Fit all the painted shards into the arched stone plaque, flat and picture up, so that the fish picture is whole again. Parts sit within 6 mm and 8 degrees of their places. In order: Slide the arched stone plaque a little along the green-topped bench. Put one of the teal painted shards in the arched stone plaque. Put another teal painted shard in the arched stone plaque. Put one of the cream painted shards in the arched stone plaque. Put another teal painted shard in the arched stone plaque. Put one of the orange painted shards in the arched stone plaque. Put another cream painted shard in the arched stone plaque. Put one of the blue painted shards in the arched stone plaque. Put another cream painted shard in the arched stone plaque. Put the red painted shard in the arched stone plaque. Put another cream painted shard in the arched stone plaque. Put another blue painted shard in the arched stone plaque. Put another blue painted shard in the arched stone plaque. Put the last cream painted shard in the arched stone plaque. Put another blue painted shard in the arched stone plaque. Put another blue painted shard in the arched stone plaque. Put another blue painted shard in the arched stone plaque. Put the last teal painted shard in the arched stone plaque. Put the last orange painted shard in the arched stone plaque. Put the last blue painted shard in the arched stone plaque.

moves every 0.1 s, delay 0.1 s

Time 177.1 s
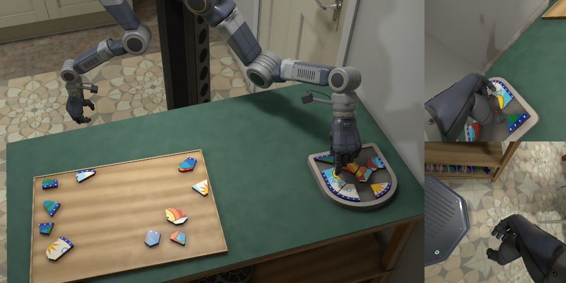C547 R369857624527583550460556428031t515523624i521570625m504570625r488570622l472573609e429762621 L579771484500600500503500600037t515489624i515418625m506456574r490460566l479461559e536750562

L461499496500532500500
L460499495500533500500
L460499496500533501500
L461499496500532501500
L461499496500532500500
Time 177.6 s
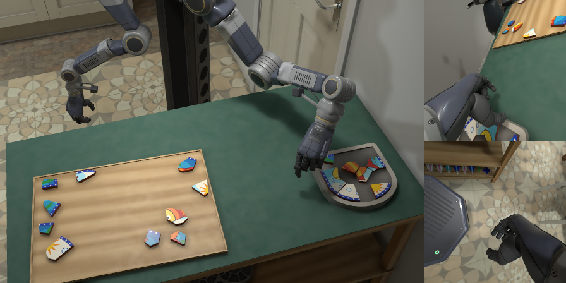C547 R369857624527583550460556428031t515523624i521570625m504570625r488570622l472573609e429762621 L558771481500600500560500580037t515489624i515418625m506456574r490460566l479461559e537748559

L461499496500532500500
L461499495500532501500
L460499496500532501500
L460499496500532500500
L461499496500532500500
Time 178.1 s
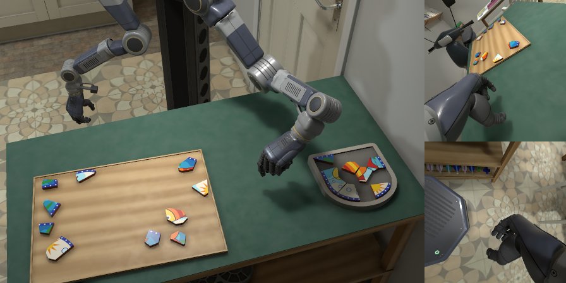C547 R369857624527583550460556428031t515523624i521570625m504570625r488570622l472573609e429762621 L537771478500600500595500531037t515489624i515418625m506456574r490460566l479461559e536744550

L461499496500532500500e498485480
L460499496500532500500e503480481
L461499496500532500500e503476479
L461499496500532501500e498474475
L460499496500532501500e491474473
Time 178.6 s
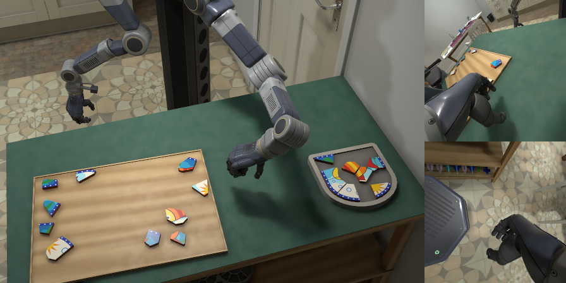C547 R369857624527583550460556428031t515523624i521570625m504570625r488570622l472573609e429762621 L515771475501600500595500470037t515489624i515418625m506456574r490460566l479461559e535735538

L460500496500532500500e485475471
L461501496500531500500e477480471
L463502496500530501500e470486473
L467502497500527501500e469489476
L476502498499520500500e476492483
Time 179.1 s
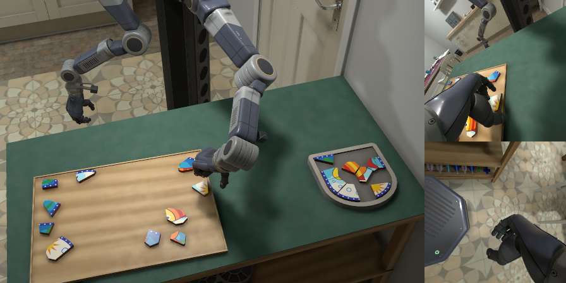C547 R369857624527583550460556428031t515523624i521570625m504570625r488570622l472573609e429762621 L494772472500600501563501422037t515489624i515418625m506456574r490460566l479461559e525724523

L484502499499513500500e485493490
L492501500
L497499501500502500500
hold
hold
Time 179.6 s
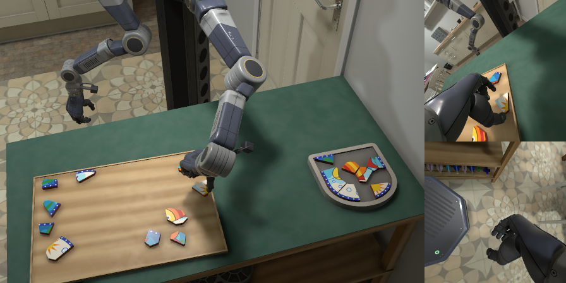C547 R369856624527583550460556428031t515523624i521570625m504570625r488570622l472573609e429762621 L489773471500600500548500412037t515489624i515418625m506456574r490460566l479461559e518721518

hold
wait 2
L500501501
L501503500
L501505500
L500506500499500500500
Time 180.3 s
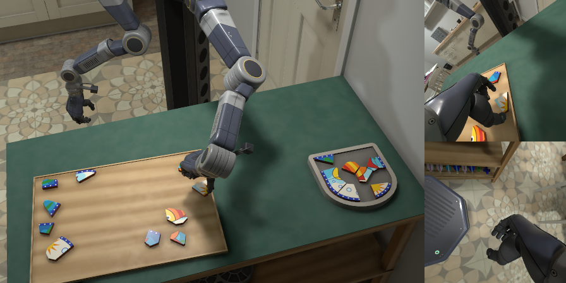C547 R369857624527583550460556428031t515523624i521570625m504570625r488570622l472573609e429762621 L489774471500600500549500413037t515489624i515418625m506456574r490460566l479461559e518721518

L500506500
L500506501
L499510502
L499513502
L500511501
